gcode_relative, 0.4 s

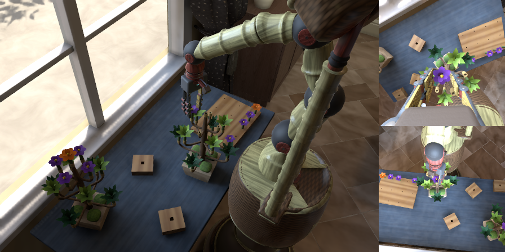R 427 23 405, 0 0 -100, -34 -94 0, 44. Base. Camera -83 839 1390, 36 -56 -75, -82 -56 3

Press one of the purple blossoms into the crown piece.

G91 G1 X2.4 Y0.2 Z-1.2 A0.0 B0.1 C0.0 S59.6
